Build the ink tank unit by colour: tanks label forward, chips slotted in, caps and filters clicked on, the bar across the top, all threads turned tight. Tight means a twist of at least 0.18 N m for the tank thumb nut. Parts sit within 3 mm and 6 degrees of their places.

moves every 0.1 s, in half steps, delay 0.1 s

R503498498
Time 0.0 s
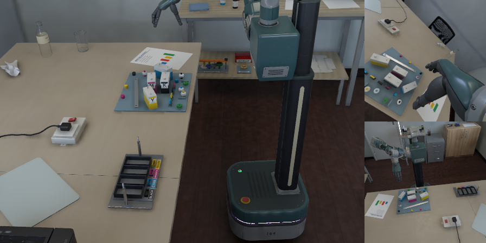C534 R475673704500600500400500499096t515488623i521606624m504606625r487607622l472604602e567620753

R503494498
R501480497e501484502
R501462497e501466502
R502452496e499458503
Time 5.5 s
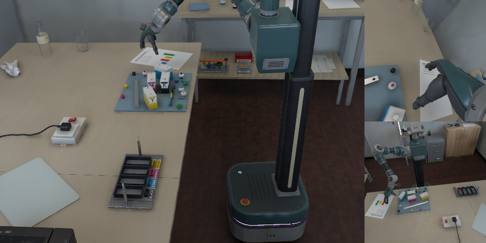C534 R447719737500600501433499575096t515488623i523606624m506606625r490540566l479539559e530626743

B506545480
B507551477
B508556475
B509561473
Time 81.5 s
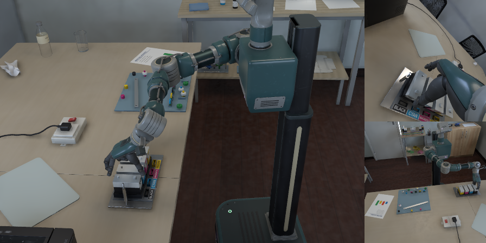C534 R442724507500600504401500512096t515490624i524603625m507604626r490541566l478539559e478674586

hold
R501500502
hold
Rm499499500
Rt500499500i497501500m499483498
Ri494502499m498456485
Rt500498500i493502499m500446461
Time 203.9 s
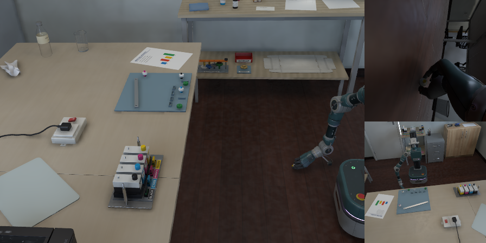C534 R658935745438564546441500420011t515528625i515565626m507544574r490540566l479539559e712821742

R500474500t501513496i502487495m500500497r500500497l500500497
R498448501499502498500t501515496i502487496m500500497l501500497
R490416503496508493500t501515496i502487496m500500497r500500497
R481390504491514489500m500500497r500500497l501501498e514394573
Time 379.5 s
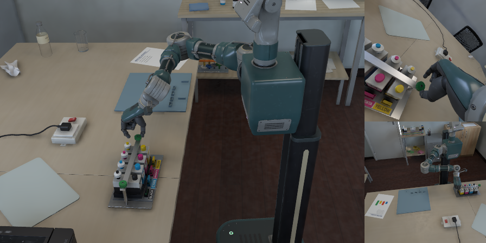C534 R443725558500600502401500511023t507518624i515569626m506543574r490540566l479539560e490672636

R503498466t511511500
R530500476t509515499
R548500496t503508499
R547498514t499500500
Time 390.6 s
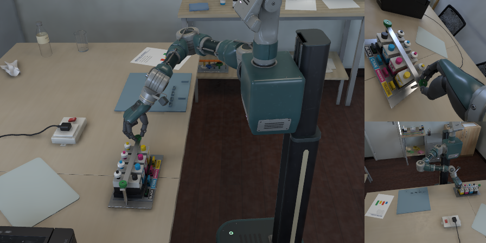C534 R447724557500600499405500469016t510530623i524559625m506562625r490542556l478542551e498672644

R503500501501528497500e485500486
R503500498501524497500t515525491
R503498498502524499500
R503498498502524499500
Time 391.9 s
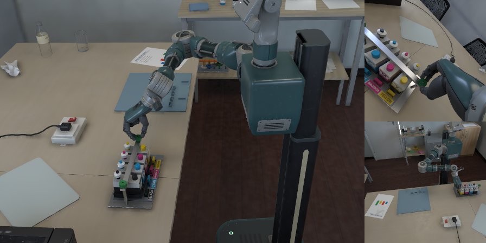C534 R447724558500600498400500493016t512530624i524560625m505560625r490542556l478542551e494673640

R502498496501540497500
R502498496501540497500e475502473
R502498496502540499500
R502498496502530499500
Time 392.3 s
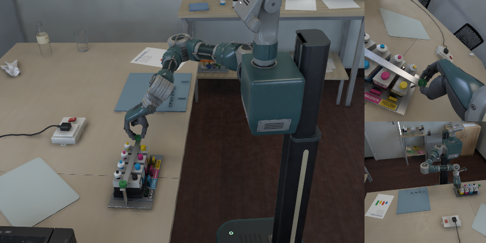C534 R447724558500600498402501520016t512529624i524560625m505561625r490542556l478542551e489674635

hold
hold
R502498499500500500500
hold
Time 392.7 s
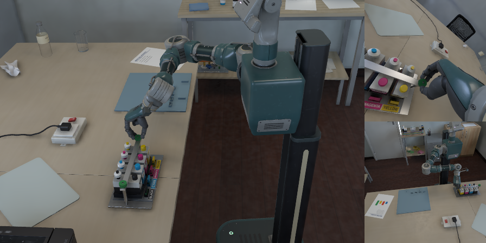C534 R447724558500600498404501528016t512529624i524560625m505561625r490542556l478542551e488675633

hold
hold
hold
R502500499500500500500
hold
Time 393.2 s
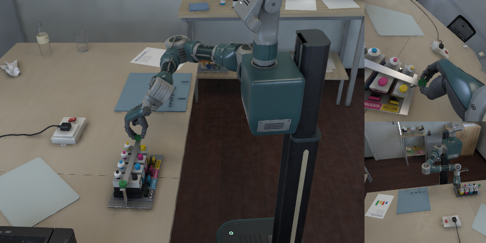C534 R447724558500600498404500527016t512529624i524560625m505560625r490542556l478542551e489675634

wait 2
Rt510516495i498490496m500493497
Rt502503500i500498500m500499500
R502498496t500499500i500501500m500501500
Rt500499500i500502500m500502500
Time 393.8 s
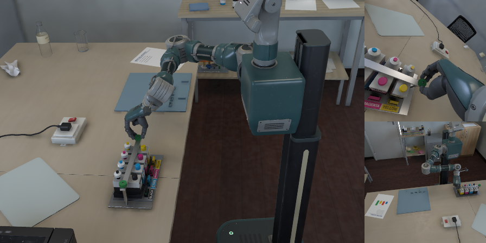C534 R447724558500600498404500527017t512528624i524560625m505560625r490542556l478542551e489675634

Rt501498500i499502500m500502500
Rt501498500i500502500m500502500
Rt502493500i500508500m500508500r500499502l500499501
R502500499t502495500i500508500m501508500r500497503l501497503
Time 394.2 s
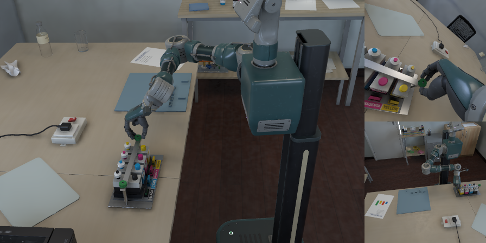C534 R447724558500600498404501527022t512526624i524563626m505563625r490542556l478542551e489675634

Rt502497500r500498506l500498505
Rl500499503
R501490497t501501500r500500503l500500502
R502468492r500500502l501500502
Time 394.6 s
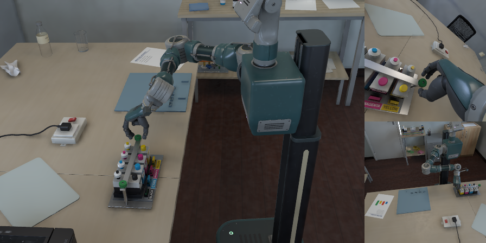C534 R447724558500600498404501527035t514521624i524571626m506571625r490540562l478539556e489674634

R501452478502484499500r500500502
R499452457502454499500r500500502
R495464438500428500500r500500502l500500502
R496478429499416503500r500500502e500486500
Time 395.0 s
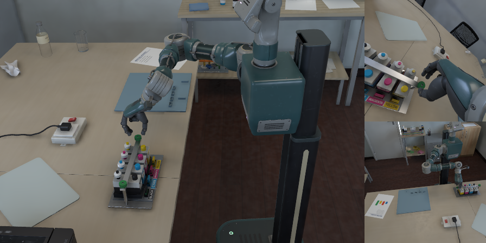C534 R447716554501600499401501513034t515522624i524571626m506571625r490540564l479539557e488671633

R496488424499412503500l500500502e496488498
R495494422500410500500
R493496423498410501500
R493498423498410501500
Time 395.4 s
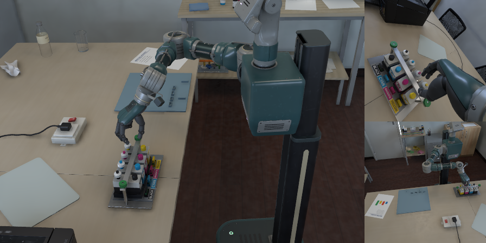C534 R445713537502600501416502446034t515522624i524571626m506571625r490540566l478539560e485669630

R495500422499410503500
R493500423499410503500
R493498423498412501500
R493498423498412501500
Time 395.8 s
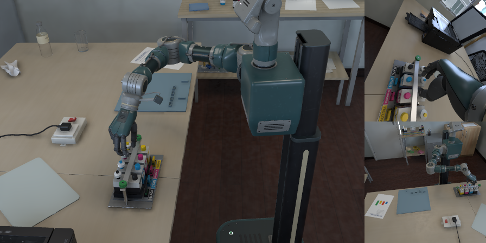C534 R443713521501600502467502406034t515522624i524571626m506571625r490540566l478539560e478671617

R495502422498410501500
R494502425499410503500e468512380
R495506427498414504500e475504371
R495510431498420504500
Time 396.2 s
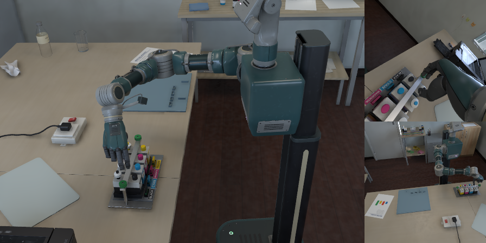C534 R442714507501600501523501403034t515522624i524571626m506571625r490540566l478539560e473674600

R496520445499434503500
R497526467501460502500
R499528487501482502500
R501516497
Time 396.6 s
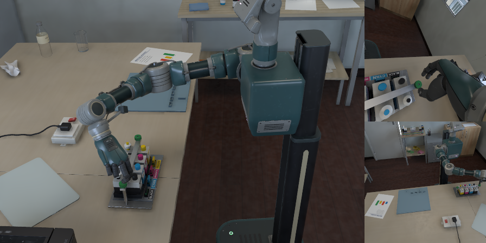C534 R441717495500600500564500423034t515522624i524571626m506571625r490540566l478539560e471675576

hold
R502500499500500500500
hold
hold
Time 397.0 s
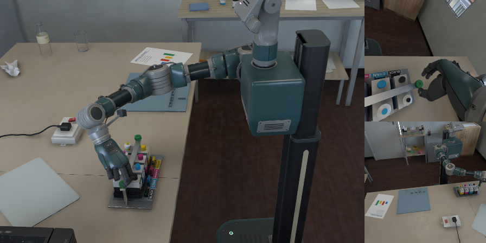C534 R441719495500600501566501425034t515522624i524571626m506571625r490540566l478539560e471676575

R504506502
R506512503
R504518502
R502518499t500502500i500496500m500497500
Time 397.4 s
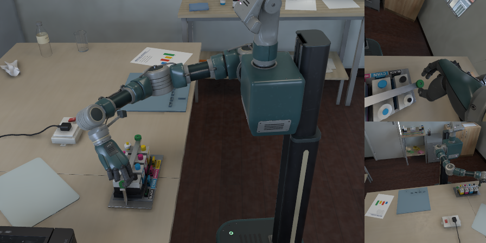C534 R441721495500600500566501425034t515522624i524571626m506571625r490540566l478539560e471677575

R502514499t500504500i500494500m500495500
R502510499t500504500i500494500m500495500
Rt500504500i500494500m500495500
Rt500504500i500494500m500495500
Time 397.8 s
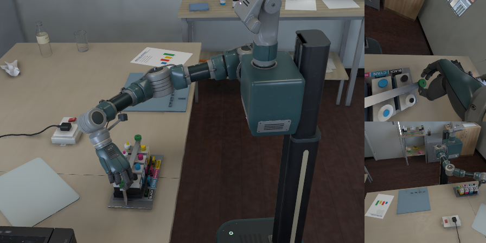C534 R441724495500600501566501425025t515526624i524565626m506566625r490540566l478539560e471679575

Ri500494500m500495500
Rt500499500i499499499m500495500
Rt501504499i499496499m500498499
R503500501500502500500t502515496i498491497m500494497r500501498l501500498
R503500501500508500500t502521494i498489497m500492496r500500497
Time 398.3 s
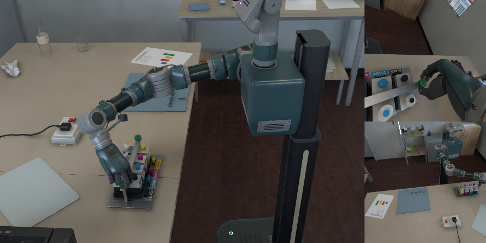C534 R441724495500600501566501425019t515527624i524562626m506562626r490540566l478539560e471679575

R503498501500518500500t502519494r500500497l501500497
R502498499500532500500t503519494i498489496r500500497e500498537
R502498499498544501500m499491496r500500497l501500497
R502498499498554501500t505520494r500500497
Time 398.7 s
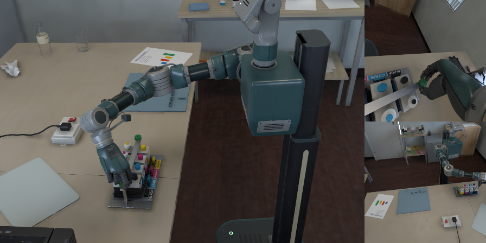C534 R441724495500600501552501415017t512529624i524561626m506562625r490540562l479539556e471679582

R502498499500560500500t507523493i498488496m499489496r500500497l500500498
R503498498500550500500t509525492i497487496m500488495r500500497l500500498
R503498498500534500500t511526491i497487495m500487494l500500498
R502498499500526500500t513526490r500501498l500501498
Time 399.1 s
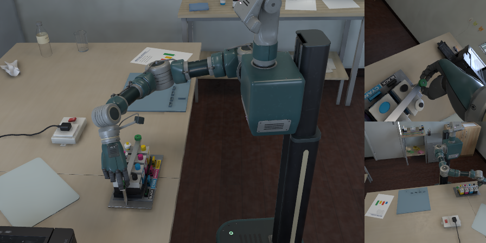C534 R441724495499600500518501402015t507530623i524559625m506562626r490540559l479539553e472679591

R502498499500524500500t515526491m499486493
R502498499500524500500
R502500499500492500500t518526491m498485493r499501499l500501499
hold
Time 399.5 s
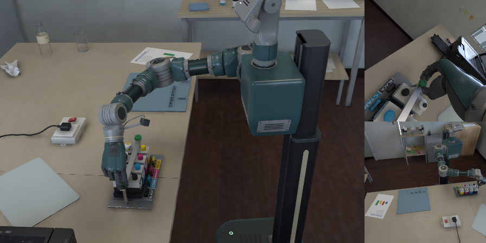C534 R441724495499600501504501400015t506531623i524558625m507563626r490541557l479540552e472678593

Rt519526490m499484492r500501499l500501499
hold
hold
R501498497500516500500t507526490m499485493r499502499
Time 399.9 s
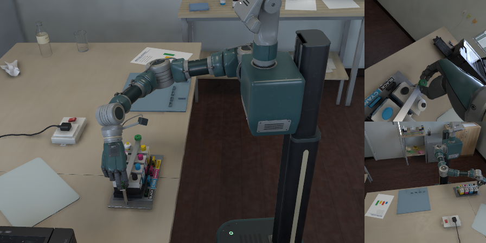C534 R441724495500600501512501401015t517530624i524558625m506563625r490542556l478541551e472679592

R501498497500530500500
R501498497500538500500
R501498497500540500500
R499498498500540500500e499478514
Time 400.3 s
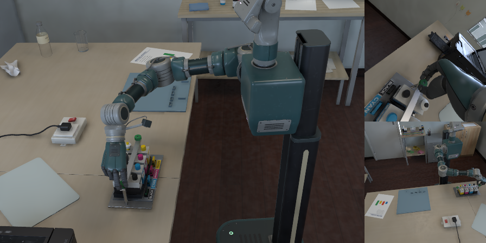C534 R441724495500600501495501400015t517530624i524557625m505563625r490543556l478541551e472678594

R496498500501536502500t497519492i498493497m500483492
R496498505501524502500t493509496i498492497m500486494
R497498506t492508497
Ri499491497
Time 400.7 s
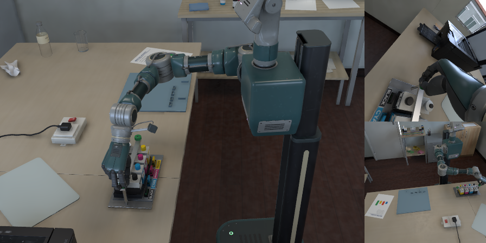C534 R442724494500600500472500404000t526547618i522553623m506560625r490543556l478541551e472674596

Rt493509496i499490496m500486494
R503500501500500500500i499489496 B500500500
Rt493510496
Ri498488495m498486494
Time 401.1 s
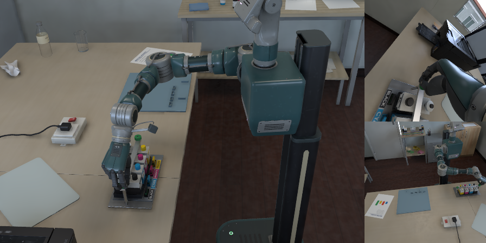C534 R442724494500600500471500404000t525547619i524555625m507559625r490543556l478541551e472674596

Ri497487495
Rt494510496m498487494
R501500506t494509496
Rt493499501i498496498m500495497r500499502l500499501
R501500506t492483504i500509500m500507499r500499505l501498505
Rt491474504i501516500m500513500r500498509l501498508
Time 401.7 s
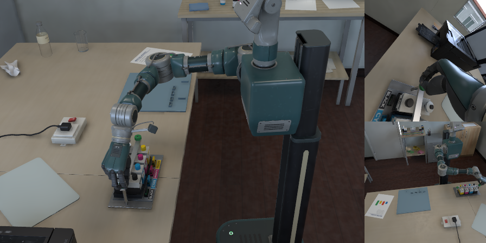C534 R442724493500600499472499404000t524548619i523556625m506558625r490543556l478541551e472674596

Rt491471505i501515501m500514501r500498507
Rt490470505m500508501
Rt491479502i500503500r500500502l500500502
Rt498496500r500500501
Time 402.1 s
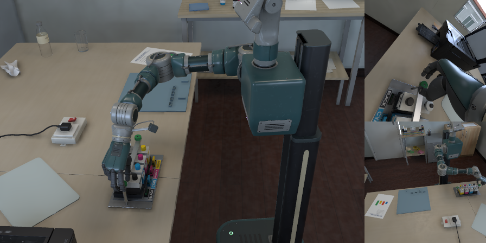C534 R441724495500600500471500404039t514518624i524572626m506572625r490540565l479539559e472674596

R505494497t501505500
R504478495501496502500t503508500i500499500
R502468496501484502500
R502478499500456500500
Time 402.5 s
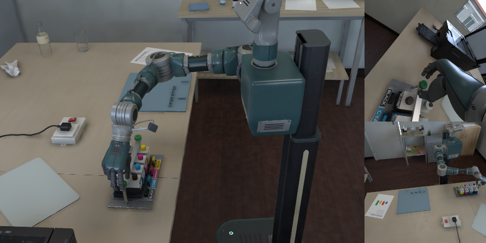C534 R442721494499600500474500404036t514520624i524572626m506572625r490541566l478539560e472673596

R498492501500432500500
R498500501500420500500
R498500501501418502500
R499500503501420502500
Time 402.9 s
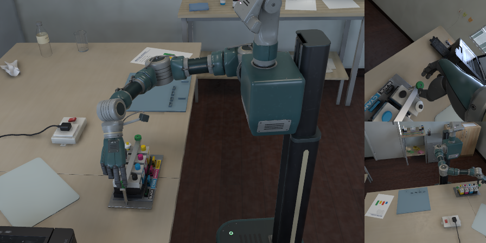C534 R441720495500600500514500401035t515522624i524571626m506572625r490541566l478539560e471676591

R499498503501428502500
R501498502501446502500e500490443
R500500500501466502500
R501500502500484500500
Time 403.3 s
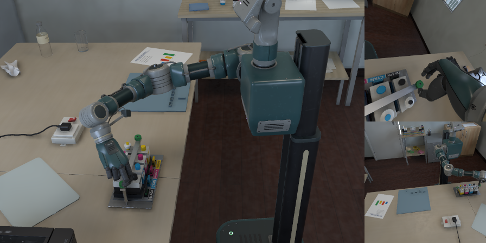C534 R441719495500600500563500422035t515522624i524571626m506572625r490541566l478539560e471676576

R503500501500494500500
hold
hold
R502506499
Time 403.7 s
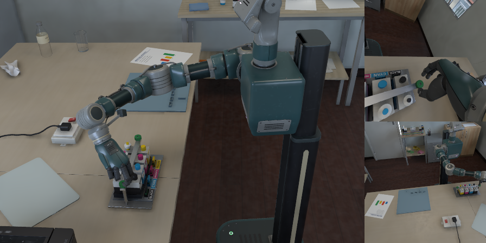C534 R441719495500600500567500425035t515522624i524571626m506572625r490541566l478539560e471676575

R502512499
R502518499
R502518499t500502500i500496500m500497500
R502514499t500504500i500493500m500495500
